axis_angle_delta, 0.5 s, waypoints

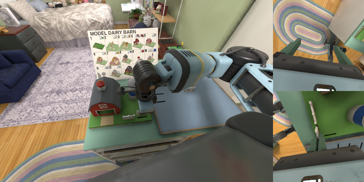R 394 -118 77, 0 0 -100, 98 -18 0, 5. L 403 398 205, 0 0 -100, 0 -100 0, 110. Base. Head -18 50. Camera 198 -23 476, 61 -20 -77, -31 -95 0

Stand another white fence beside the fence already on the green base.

right position: -0.1 0.1 -1.9; rotation: 0.85 -0.51 0.14 0.2; gripper: 0.0
left position: 0.0 0.0 0.0
base: 0.0 0.0 0.0
